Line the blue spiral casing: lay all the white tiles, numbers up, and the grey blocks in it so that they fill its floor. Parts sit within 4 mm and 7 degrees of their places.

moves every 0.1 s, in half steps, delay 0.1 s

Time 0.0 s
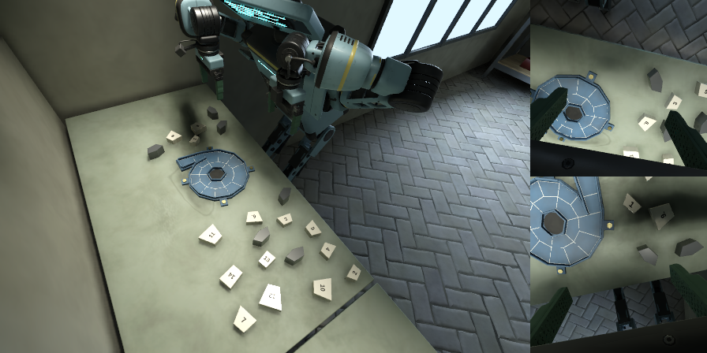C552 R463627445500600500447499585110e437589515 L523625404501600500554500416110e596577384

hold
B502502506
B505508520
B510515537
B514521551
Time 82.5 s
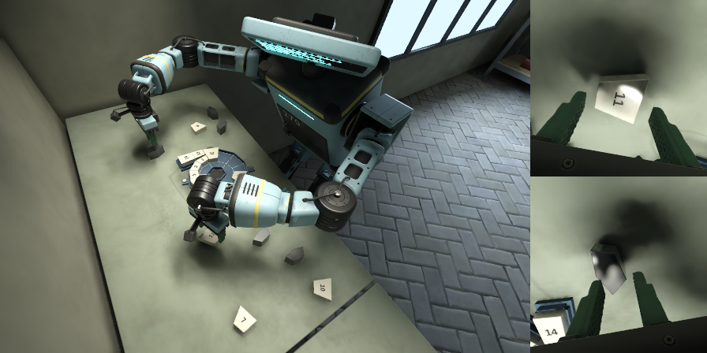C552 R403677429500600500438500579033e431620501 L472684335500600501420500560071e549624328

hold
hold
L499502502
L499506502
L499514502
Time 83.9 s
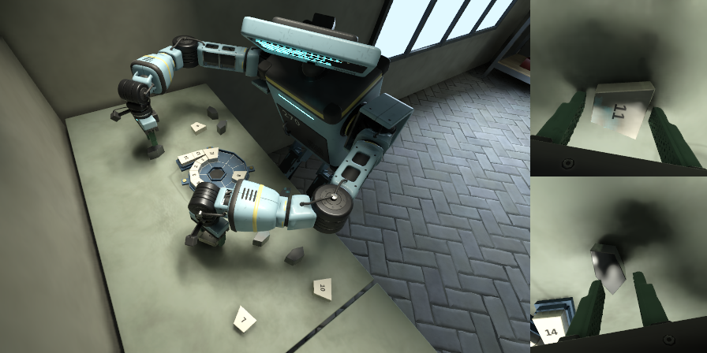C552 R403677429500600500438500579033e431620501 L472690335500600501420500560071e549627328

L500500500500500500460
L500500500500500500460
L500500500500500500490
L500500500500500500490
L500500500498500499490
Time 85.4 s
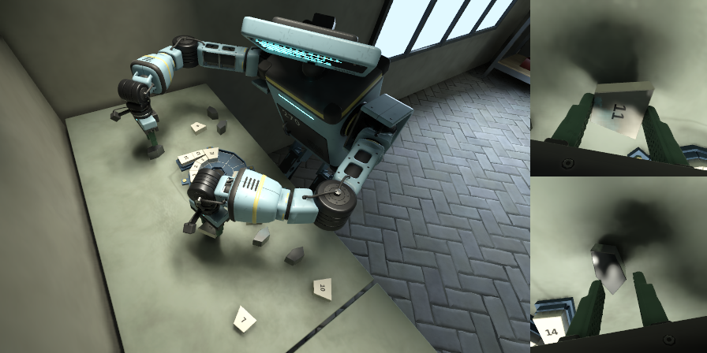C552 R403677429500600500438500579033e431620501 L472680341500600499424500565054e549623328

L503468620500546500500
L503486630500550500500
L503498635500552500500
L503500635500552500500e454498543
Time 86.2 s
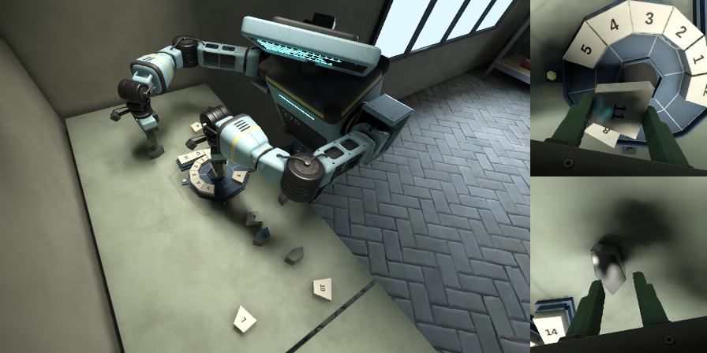C552 R403677429500600500438500579033e431620501 L473674401500600499495501600054e528618348

L503516613500544500500e454512571
L501524590500534500500e467514560
L501518556502522501500e481510538
L499510526502510501500e493506517
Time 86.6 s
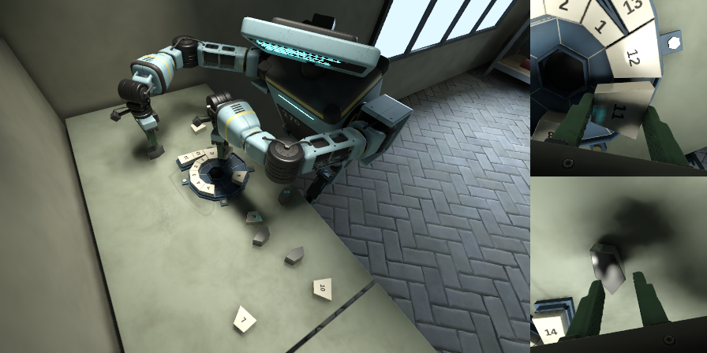C552 R403677429500600500438500579033e431620501 L473678421500600499521501598054e521620359

L500506507e497504505
Le498500499
L500498500
L500496500500500500500
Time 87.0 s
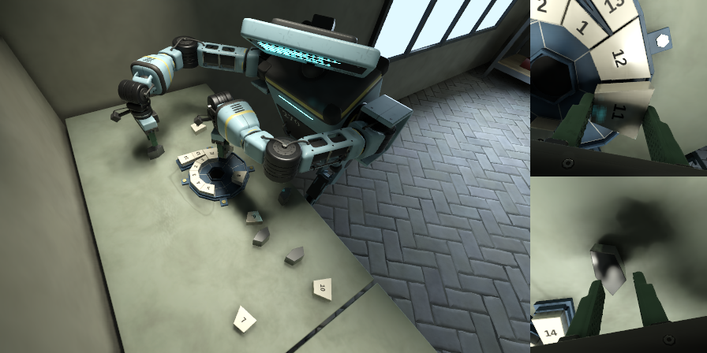C552 R403677429500600500438500579033e431621501 L473680422500600500523500597054e520621361

hold
L502500501
L502504501
L502508501
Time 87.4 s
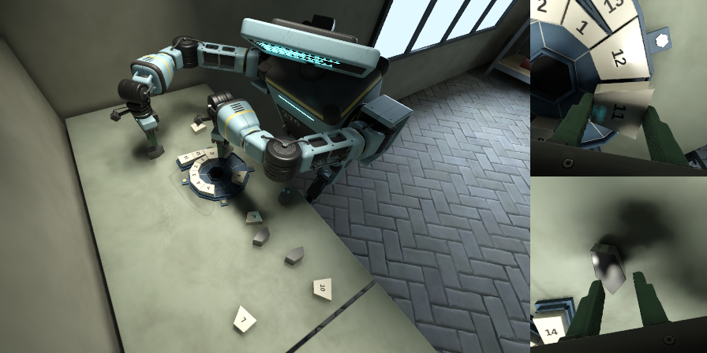C552 R403677429500600500438500579033e431621501 L473680423500600500523500597054e520621362

L500512500
L500516500
L500516500
L499516502
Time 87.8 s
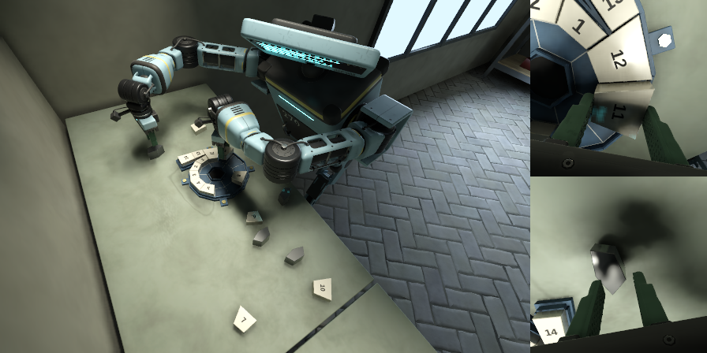C552 R403677429500600500438500579033e431621501 L473683423500600500523500597054e520623362

L498516503
L498514503
L499510502
L500506500
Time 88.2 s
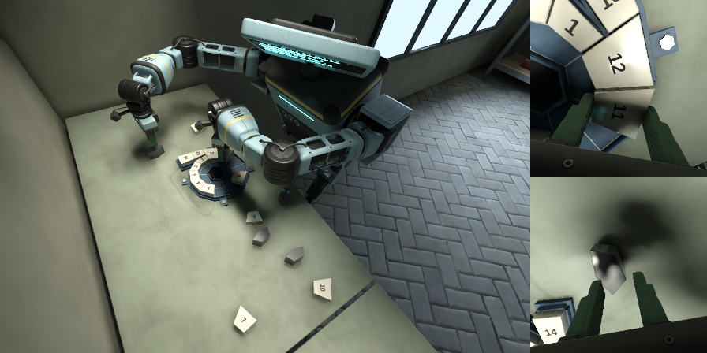C552 R403677429500600500438500579033e431621501 L473687423500600500524500597054e520625362

L500502500500502500510
L500500500500502500508
hold
hold
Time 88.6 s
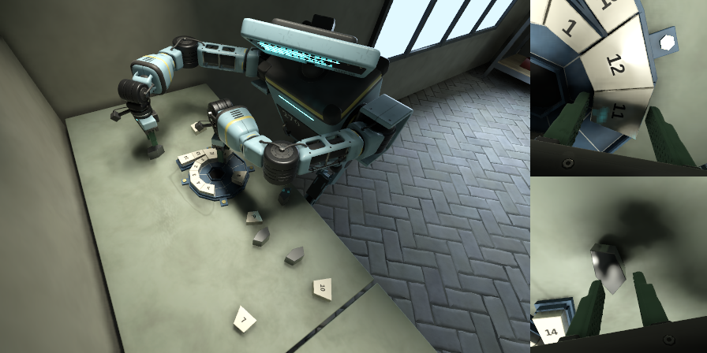C552 R403677429500600500438500579033e431621501 L473687423500600500524500597062e520625362

hold
L500490500
L501478498500498500500
R505500496 L501464491500494500500
R515500489500502500524 L503454478500488500500
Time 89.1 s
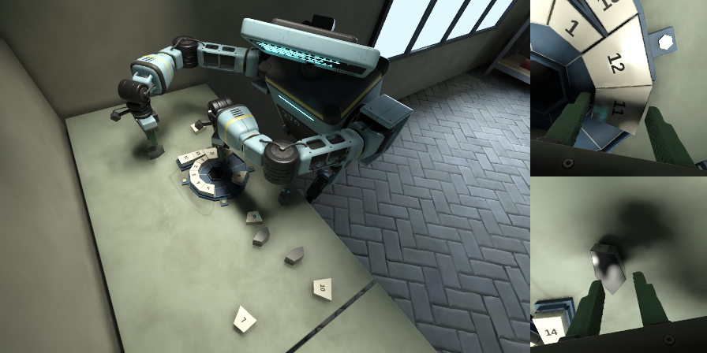C552 R403677429500600500438500579033e431621501 L473685423500600500524500597062e520624362

R539500471500506500500 L509464451500474500500e523472460
R563500453500510500500 L514482422500460500497
R586500435500512500500 L518494396501446498500
R601502423500516500500 L521502381501438498500
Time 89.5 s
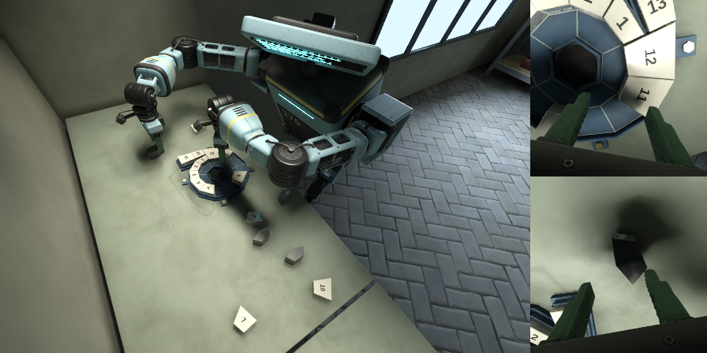C552 R414677421500600500443500582057e431620495 L475677410500600500499500600059e528620349

R607498418500516500500 L521500377500434500500
R608500419500516500500e505494421 L522498375500434500500e567496427
R607500421498516499500e510492417 L522498375500434500500e569492434
R610498420499516497500e518494410 L522498375500432500500e568496442
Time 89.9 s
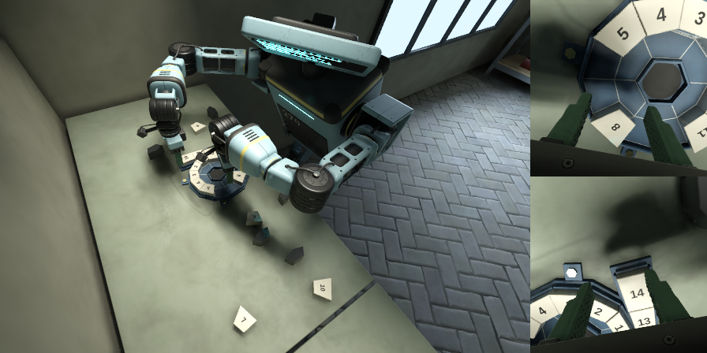C552 R437677404499600500453500588057e432619478 L480677382500600500451500587059e543620332

R610498417501516498500 L522500375501432498500e571496449
R608502419500518500500 L522502375501434498500
R608502419498518499500 L523500373498434499500
R607498421498516499500 L522500375498434499500
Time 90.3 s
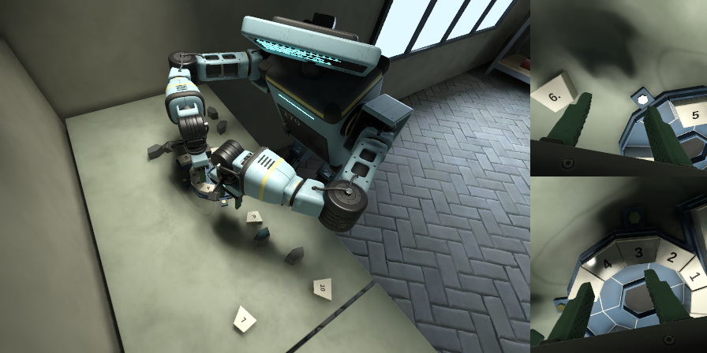C552 R459677388500600501463499593057e437619461 L485677358500600501417500556059e555619324

R607498421500516500500 L521500377500434500500
R608502419500516500500 L521500374500434500500e548500479
R607506421498516499500e575502408 L520498375500434500500e536494486
R603512423498516499500e582502415 L521498377500434500500e528498490
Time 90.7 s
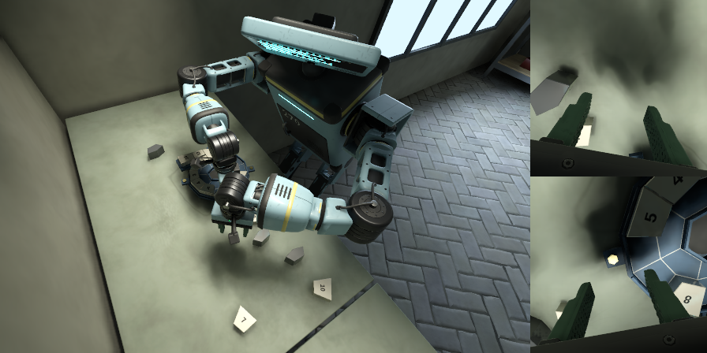C552 R483677370500600501475499597057e450619439 L490678330500600500400500508059e567620319

R589520433498514499500 L521496377500434500500e519500494
R572532447500510500500 L521502377500434500500e509502497
R544528467500506500500 L520506375500434500500e502506501
R521518483 L519512380500436500500e487508505
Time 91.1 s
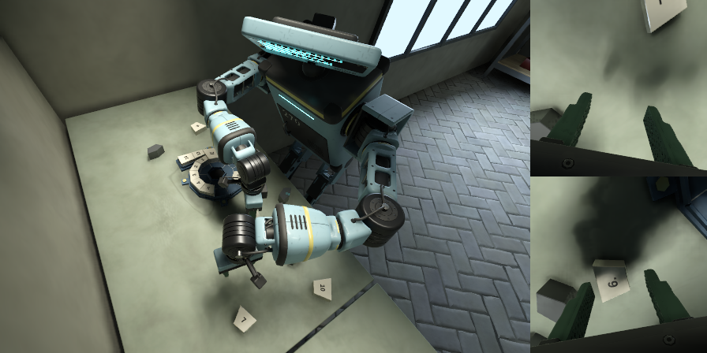C552 R504683355500600501486499599057e470622422 L496677299500600500412500452059e571621317

R506508495 L517522398500446500500
L513532417498456499500
L507528447497472501500
L501518474499488502500
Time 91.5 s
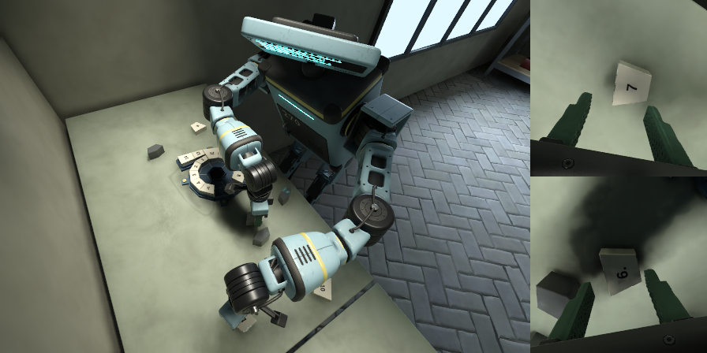C552 R506684353500600501487499599057e471623421 L500682279500600501435501424059e566623319

L498506492500496500500
hold
hold
hold
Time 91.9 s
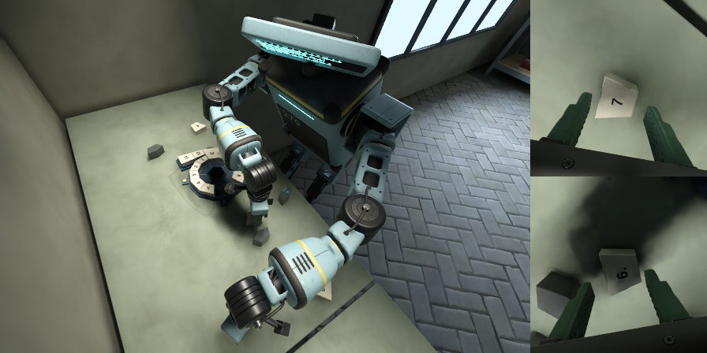C552 R506684353500600500486500599057e471623422 L501684276500600501440500420059e564624320

R497502501
R494504501
R492510504
R492514504500502500500
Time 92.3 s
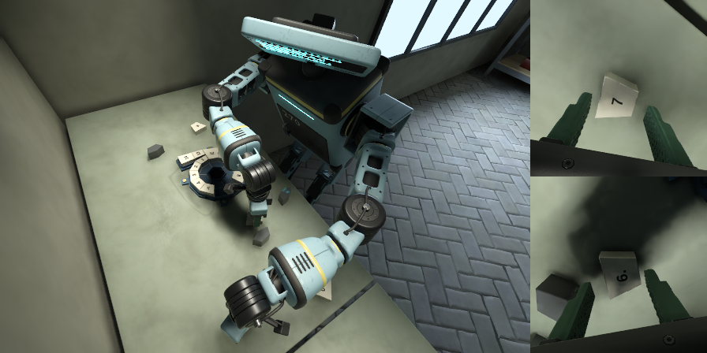C552 R505685354500600500486500599057e470623422 L501684276500600500440500420059e564624320

R493516503
R497516501
R500512500
R500508500
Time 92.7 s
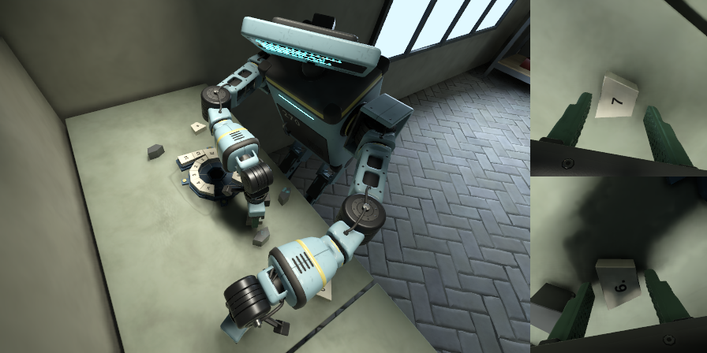C552 R504688354500600500487500599057e469625422 L501684276500600500440500420059e564624320

hold
hold
R500500500500500500460
R500500500500500500460
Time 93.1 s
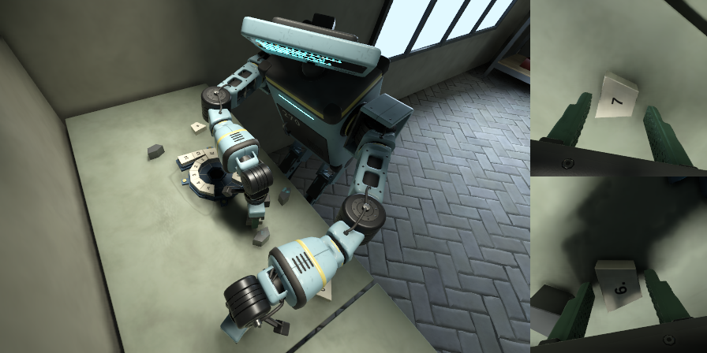C552 R504689354500600500487500599055e469625422 L501684276500600500440500420059e564624320

R500500500500500500460
R500500500500500500490
R500500500500500500490
R500500500500500500490
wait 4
R502490501
R502478501
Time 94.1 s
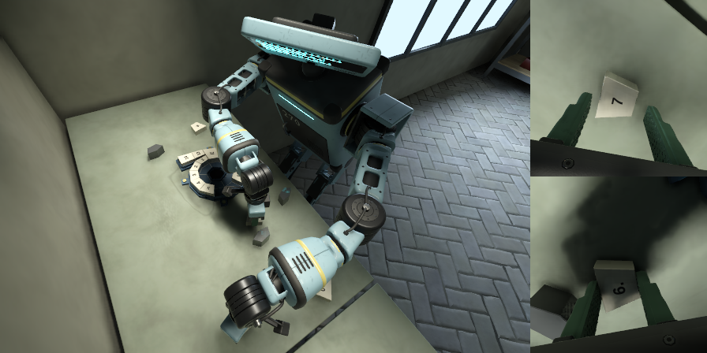C552 R504688354500600500487500599040e469625422 L500684276500600500440500420059e564624320

R500456500
R496438502
R489438509500498500500
R478454521500496500500
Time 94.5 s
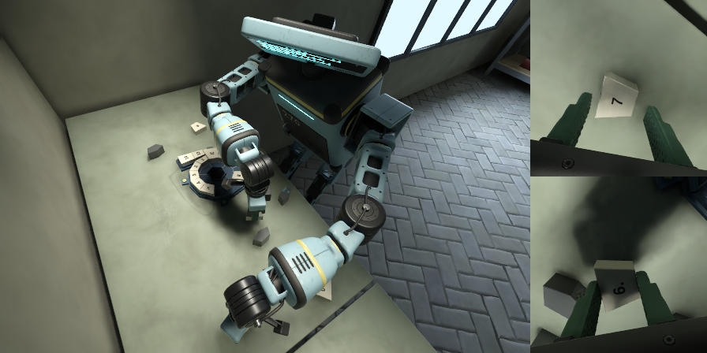C552 R503677355500600500487500599040e468619423 L501684276500600500440500420059e564624320

R453474541500492500500
R429490561500490500500
R416502573500488500500
R413508578500488500500
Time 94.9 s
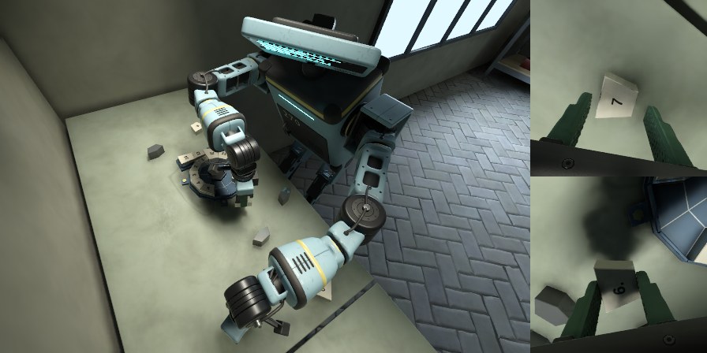C552 R492674365500600500481500598040e458617431 L501684276500600500440500420059e564624320

R420516571500488500500
R437520557500490500500
R461518536
R480512518502498501500
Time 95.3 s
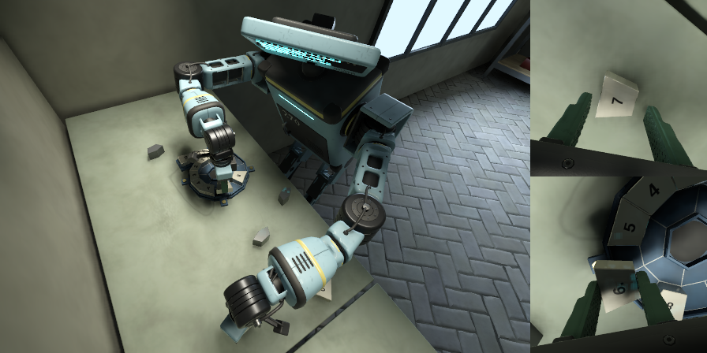C552 R476677379500600499473501596040e444619448 L500684276500600500440500420059e564624320

hold
hold
R498498499
hold
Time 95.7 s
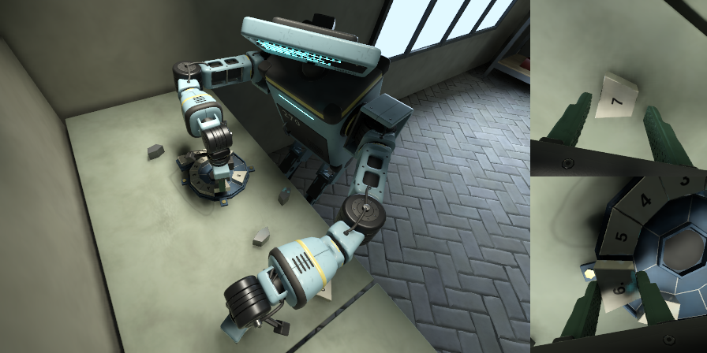C552 R474679381500600500472500596040e442620450 L501684276500600500440500420059e564624320

hold
R502500501500498500500 L500504500
R501502503 L500508500
R501504503500498500500 L502514501
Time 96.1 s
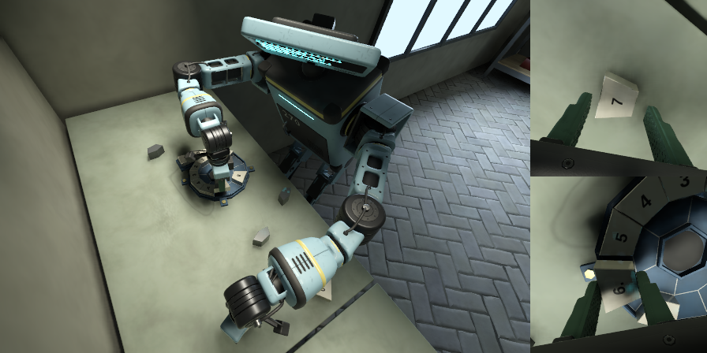C552 R474679381500600500471500596040e442620451 L501685276500600500440500420059e564625320

R499506502 L502518501
R500508500500498500500 L500520500
R500512500 L498520499
R500516500 L500516500
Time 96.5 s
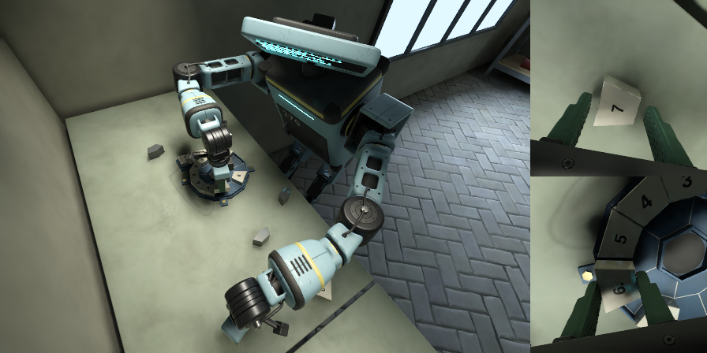C552 R474681381500600500470500595040e442621451 L501689276500600500440500420059e564627320

R500518500 L500508500
R500518500 L500502500
R500518500
R498514499
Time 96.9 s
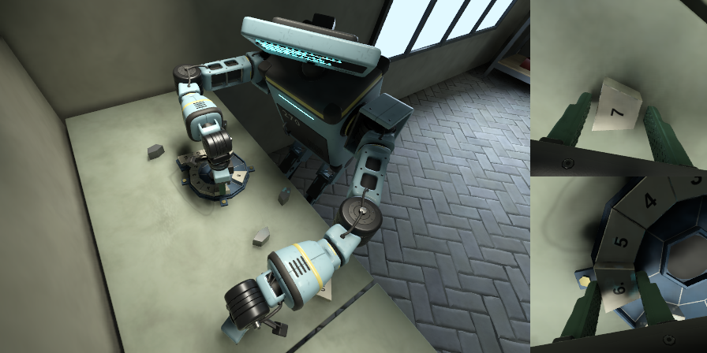C552 R474685381500600500470500595040e442623451 L501690276500600500439500420059e564628320

R499510497
hold
hold
R500500500498500499510 L500500500500500500460
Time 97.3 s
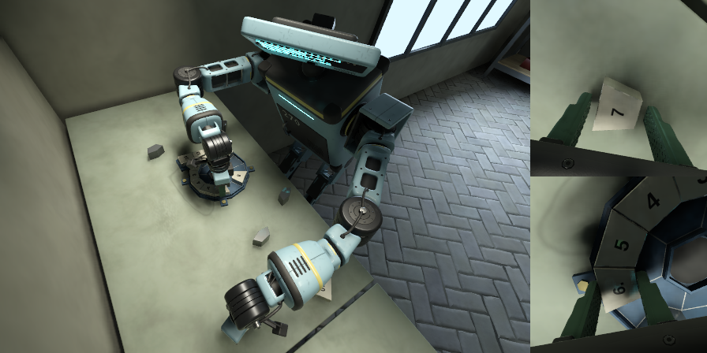C552 R474687381500600500470500595040e442624450 L501690276500600500440500420059e564628320

R500500500498500499508 L500500500500500500460
R500500500500500500500 L500500500500500500460
L500500500500500500460
L500500500500500500490
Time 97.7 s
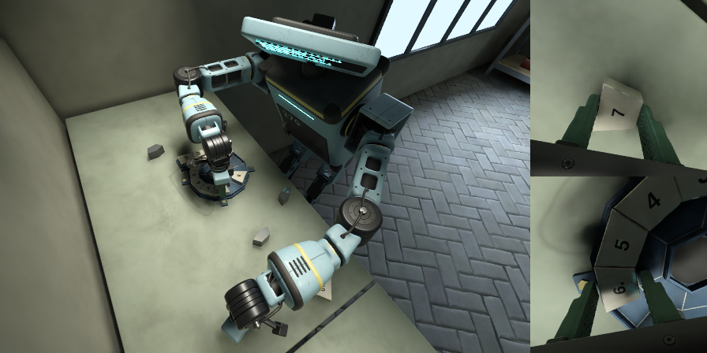C552 R474686381500600500470500595048e442624451 L501690276500600500440500420043e564628320

L500500500500500500490
L500500500500500500490
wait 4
R500492500 L500492500
R499480502 L501478503500502500500
R497462508500506500500 L500454514499506502500
R495454518500516500518e493470514 L497438532500514500500
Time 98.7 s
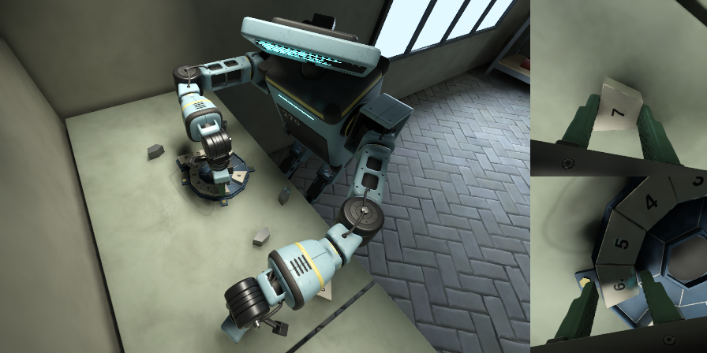C552 R474682381500600500472500596048e442622451 L500685277500600500438500422043e566625319

R485466540500534500500e481474538 L492434562500526500500e528462490
R474484562500554500500e473486561 L486444592500540500500e531464490
R465496583500572500500e466494581 L485466611498550499500e524480492
R461500597501584498500e468496597 L483488624498554499500e513492495
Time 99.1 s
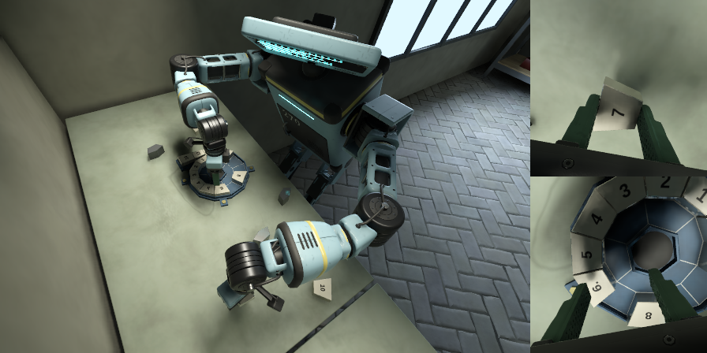C552 R470677392500600500503500600066e438618459 L498674292500600499422499438043e571619317

R459502600501588498500e471498606 L483496629500556500500e503496499
R459502603500590500500e479498609 L483498629501556498500e492496504
R460500601500588500500e488500610 L483500629501556498500e478498507
R459500603501590498500e496502613 L481502630501558498500e468500512
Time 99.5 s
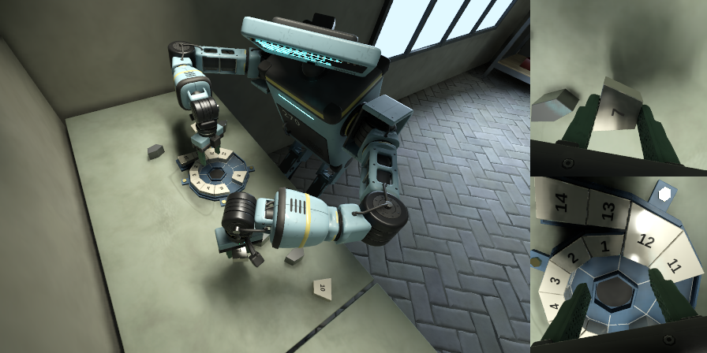C552 R461677414500600499565501576066e432618482 L494674320500600499403500475043e572618317

R457500602501590498500e504502614 L481500627500556500500e464500514
R459500600500588500500e513504616 L481500627500556500500e456498518
R459502603500588500500e523506615 L483502629501556498500e447498524
R459502603501590498500 L481500627500556500500e437496532
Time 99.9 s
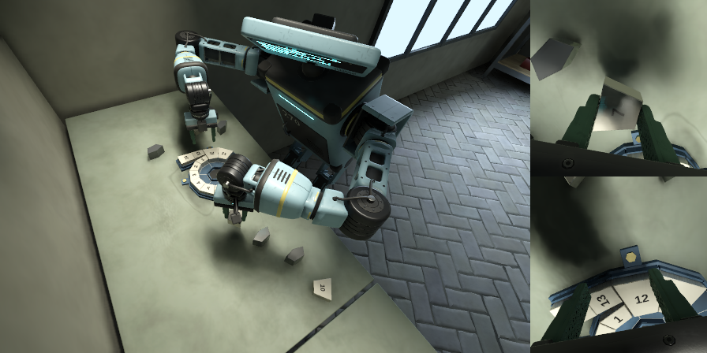C552 R450677439500600499600500510066e434619515 L489674352500600499403500524043e560617322

R460504601501588498500 L482504626500556500500e434502537
R461510597501586498500 L484508620500554500500e433506541
R466520586502576501500 L486518606500546500500e441510540
R473528569502560501500 L487522586500536500500e450508538
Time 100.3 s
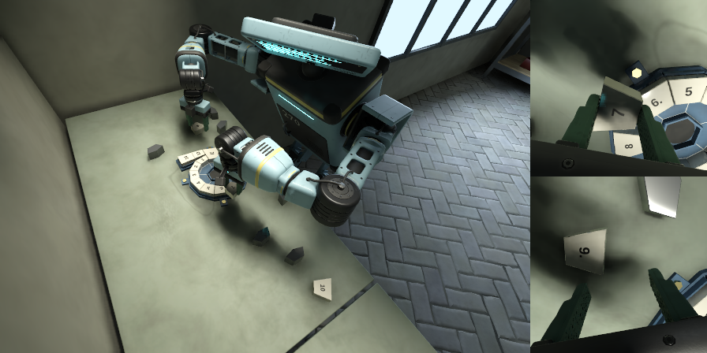C552 R443679458501600499589499454066e441621533 L485675375500600499418500557043e549618328

R482524544500538500500 L491520552501524498500
R491516520500518500500 L496512524502512501500
R497506505 L500504507502504501500
R500502500
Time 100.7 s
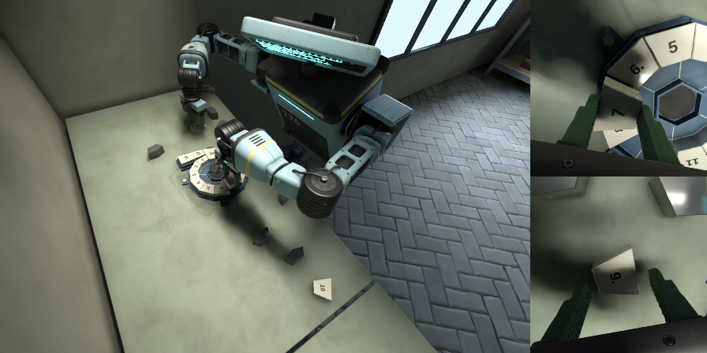C552 R439684466500600499574499433066e448623543 L484679386500600500428500569043e541620334

R500500500
hold
R500500500
R500502500 L501502498
R499506502 L502504497
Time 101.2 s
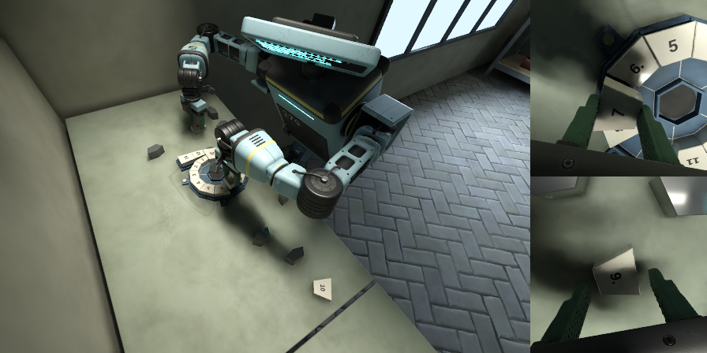C552 R439684466500600500575500434066e448623543 L484679385500600500428500569043e541620334

R501512503 L502506497
R501516503500502500500 L501506498500502500500
R499518502 L500510500
R500518500 L500514500
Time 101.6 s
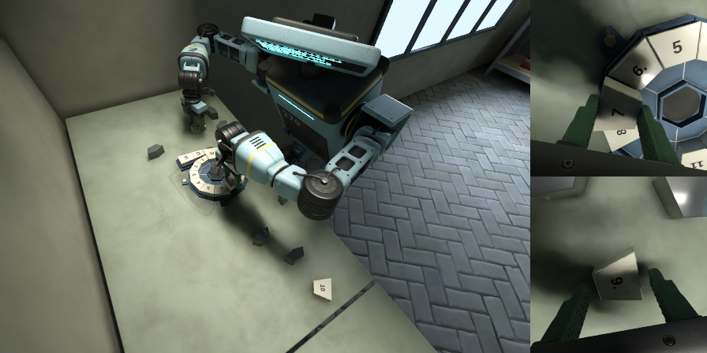C552 R439687467500600500574500433066e448624543 L484681385500600500429500570043e541621333

R500512500 L499516502
R500508500 L498516503
L498516503
L499518502
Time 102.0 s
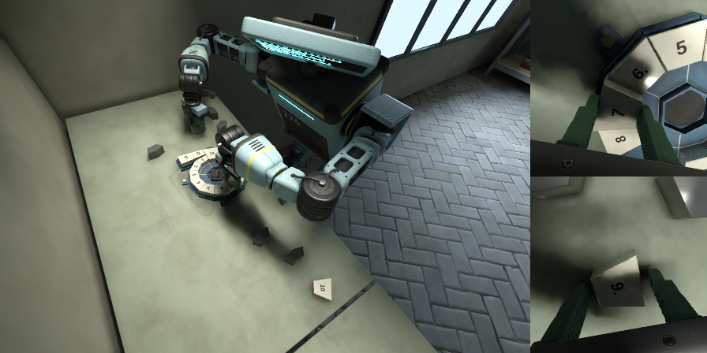C552 R439689467500600500574500433066e448624543 L484685385500600500429500570043e541623334

L500514500
L500510500
hold
L500502500
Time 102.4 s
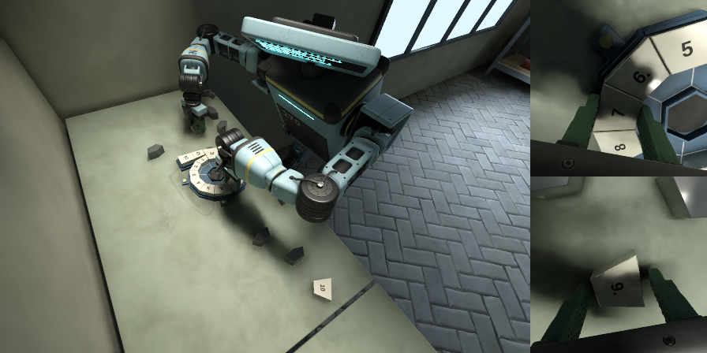C552 R439689467500600500574500433066e448624543 L484687385500600500429500570043e541625334

hold
R500500500500500500460
R500500500500500500460
R500500500500500500460
R500500500500500500460
